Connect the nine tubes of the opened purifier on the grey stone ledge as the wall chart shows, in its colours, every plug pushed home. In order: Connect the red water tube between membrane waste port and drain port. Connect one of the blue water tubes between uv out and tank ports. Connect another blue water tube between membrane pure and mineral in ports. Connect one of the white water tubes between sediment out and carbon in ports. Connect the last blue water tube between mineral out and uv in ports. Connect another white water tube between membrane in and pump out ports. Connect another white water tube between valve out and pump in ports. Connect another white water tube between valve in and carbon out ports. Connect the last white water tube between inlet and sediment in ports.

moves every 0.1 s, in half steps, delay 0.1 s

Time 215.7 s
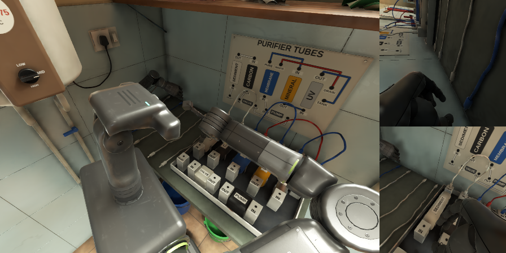C540 R515614370471594520556500583030t515524624i523569626m506569625r490541566l479539560e568573279 L484649507549571550429500570014t515474624i515433625m506457574r490459566l479461559e422614429

hold
hold
L499508497505498496500
L498520496509498489500
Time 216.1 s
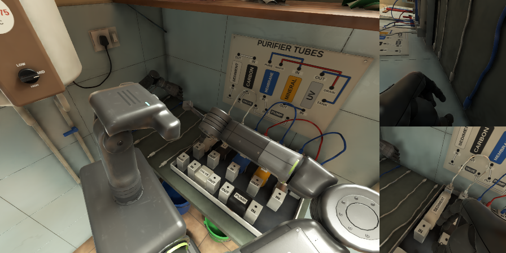C540 R516614370471593520556500583030t515524624i523569626m506569625r490541566l479539560e568573279 L484649507549571551429499570014t515474624i515433625m506457574r490459566l479461559e422614429

L499540495516498484500
L497552493521496480500
L499554495519496484500
L496546495513496487500
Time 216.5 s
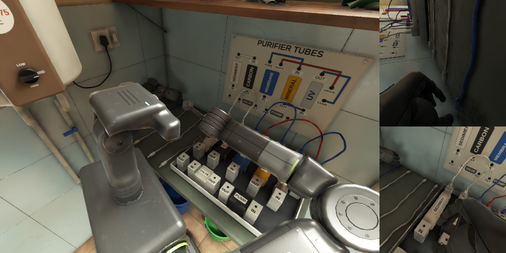C540 R515614370471594520556500583030t515524624i523569626m506569625r490541566l479539560e568573279 L484658507555558560427499568014t515474624i515433625m506457574r490459566l479461559e412620426

L500530496507500492500
L499518497
L502506497
hold
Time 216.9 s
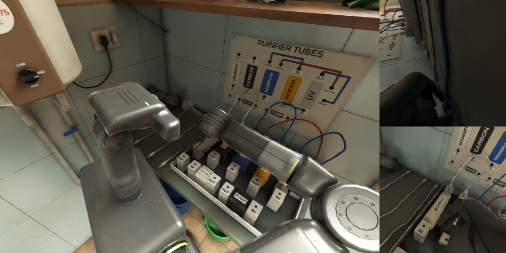C540 R516614370471594520556500583030t515524624i523569626m506569625r490541566l479539560e568573279 L484663507557555562427500568014t515474624i515433625m506457574r490459566l479461559e411622426

Li500501500
Lt501495499i501506499m500500499r500500499l500500499
L499498497t502489498i502512497m500500497r500500497l500500497
Lt502485496i503516495l501500497
L497492498t501487497i502513496m500500497r500500497
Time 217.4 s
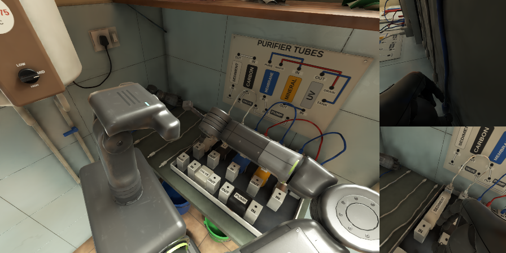C540 R515614370471594520556500583030t515524624i523569626m506569625r490541566l479539560e568573279 L484663507557555561427500568008t515470623i515437625m506457573r490459565l478460558e411622426

L498482496m500500497r500500497l501499498e497504498
L498476496t501493498i501508498m500500497l500500498
Lt500497500i500503500m500500497r500500497l500500498
Lt500499500i500501500m500500497r500500497l500500498
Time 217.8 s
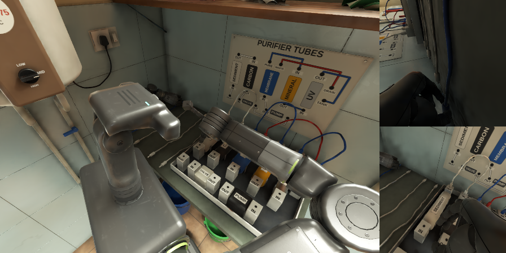C540 R515614370471594520556500583030t515524624i523569626m506569625r490541566l479539560e567573279 L484661507557555561427500568003t515466623i516441624m507457569r490460561l479460555e410622426

Lm500500497l500499498
R499498497 Lt500495499i500504499m500500497r499499498
Lt501494499i501506499m500499498l500499499
L499490497499500502500t501489497i502510497m500499498l500499499
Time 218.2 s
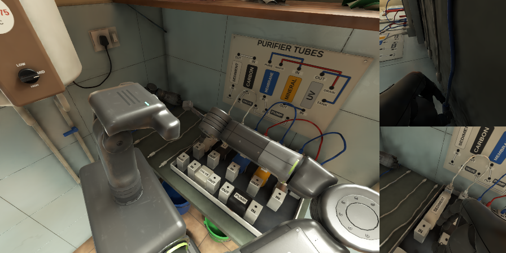C540 R515614370471594520556500583030t515524624i523569626m506569625r490541566l479539560e568573279 L484660507557555561427500568004t515467623i516440624m507456566r490459558l479459553e410622426

L498482496i502511497r500499499
L497468493495498504500t501488496i502512496m500499499
L493458491491498507500r500499499l500500499
L493444489489496510500m500500499r500499499
